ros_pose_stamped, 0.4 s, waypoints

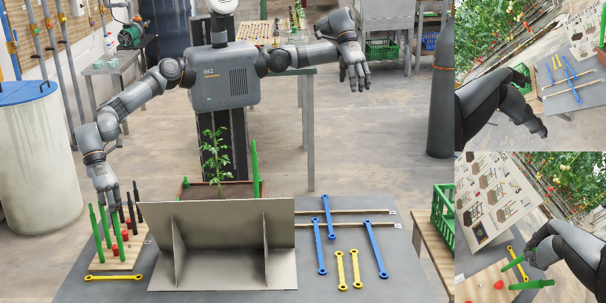R 700 -468 202, 5 2 -100, 97 25 5, 0, tips 18 39 121, 24 47 122, 6 55 124, -13 40 61. L 494 351 405, 0 0 -100, -100 0 0, 96, tips 17 13 122, 29 -106 123, 6 -107 125, -18 -107 121. Base. Camera 2014 -355 910, -90 16 -40, 21 97 -8
right_pose: {position: {x: 0.6999, y: -0.4682, z: 0.2018}, orientation: {x: 0.612, y: 0.790, z: 0.022, w: 0.015}}
right_gripper: {position: 0.0000}
right_thumb: {thumb_x: 0.0180, thumb_y: 0.0387, thumb_z: 0.1213}
right_index: {index_x: 0.0235, index_y: 0.0469, index_z: 0.1218}
right_middle: {middle_x: 0.0056, middle_y: 0.0547, middle_z: 0.1236}
right_ring: {ring_x: -0.0132, ring_y: 0.0404, ring_z: 0.0612}
left_pose: {position: {x: 0.4943, y: 0.3511, z: 0.4049}, orientation: {x: -0.707, y: 0.707, z: 0.001, w: 0.000}}
left_gripper: {position: 0.0960}
left_thumb: {thumb_x: 0.0168, thumb_y: 0.0126, thumb_z: 0.1220}
left_index: {index_x: 0.0291, index_y: -0.1060, index_z: 0.1235}
left_middle: {middle_x: 0.0056, middle_y: -0.1069, middle_z: 0.1246}
left_ring: {ring_x: -0.0180, ring_y: -0.1070, ring_z: 0.1210}
base: {forward: 0.0000, left: 0.0000, turn_left: 0.000}

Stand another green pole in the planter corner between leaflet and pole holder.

right_pose: {position: {x: 0.6833, y: -0.4268, z: 0.2471}, orientation: {x: 0.612, y: 0.790, z: 0.022, w: 0.014}}
right_thumb: {thumb_x: 0.0200, thumb_y: 0.0632, thumb_z: 0.1113}
right_index: {index_x: 0.0224, index_y: 0.0352, index_z: 0.1173}
right_middle: {middle_x: 0.0056, middle_y: 0.0367, middle_z: 0.1146}
right_ring: {ring_x: -0.0133, ring_y: 0.0414, ring_z: 0.0576}
left_pose: {position: {x: 0.4942, y: 0.3522, z: 0.4053}, orientation: {x: -0.707, y: 0.707, z: 0.000, w: 0.000}}
base: {forward: 0.0000, left: 0.0000, turn_left: 0.001}
